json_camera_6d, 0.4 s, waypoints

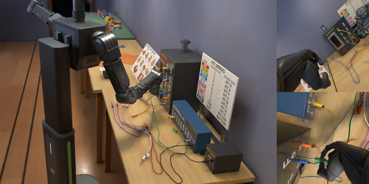R 131 -10 2019, 19 -3 98, -24 97 7, 2, tips 13 28 91, 19 47 93, 6 38 52, -9 36 47, -18 35 43. L -282 -298 2136, 28 84 47, -93 35 -8, 13, tips 14 -22 90, 14 -58 92, 5 -37 62, -8 -34 55, -18 -33 50. Base. Camera 994, 5 -91 -42
{"right": {"position": [0.131, -0.010, 2.019], "rotation": [0.952, 0.247, -0.180, -0.238, 0.969, 0.073], "gripper": 0.002, "thumb": [0.013, 0.028, 0.091], "index": [0.019, 0.047, 0.093], "middle": [0.006, 0.038, 0.052], "ring": [-0.009, 0.036, 0.047], "little": [-0.018, 0.035, 0.043]}, "left": {"position": [-0.282, -0.298, 2.136], "rotation": [0.227, 0.418, -0.880, -0.934, 0.350, -0.075], "gripper": 0.013, "thumb": [0.014, -0.022, 0.090], "index": [0.014, -0.058, 0.092], "middle": [0.005, -0.037, 0.062], "ring": [-0.008, -0.034, 0.055], "little": [-0.018, -0.033, 0.050]}, "base": [0.000, 0.000, 0.000]}

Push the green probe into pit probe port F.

{"right": {"position": [0.129, -0.010, 2.017], "rotation": [0.942, 0.269, -0.198, -0.261, 0.963, 0.065], "gripper": 0.000, "thumb": [0.016, 0.037, 0.087], "index": [0.018, 0.038, 0.087], "middle": [0.006, 0.038, 0.052], "ring": [-0.009, 0.036, 0.047], "little": [-0.018, 0.035, 0.044]}, "left": {"position": [-0.282, -0.298, 2.136], "rotation": [0.227, 0.419, -0.879, -0.934, 0.350, -0.075], "gripper": 0.013, "thumb": [0.014, -0.021, 0.090], "index": [0.014, -0.058, 0.092], "middle": [0.005, -0.036, 0.062], "ring": [-0.008, -0.034, 0.055], "little": [-0.018, -0.033, 0.050]}, "base": [0.000, 0.000, 0.000]}
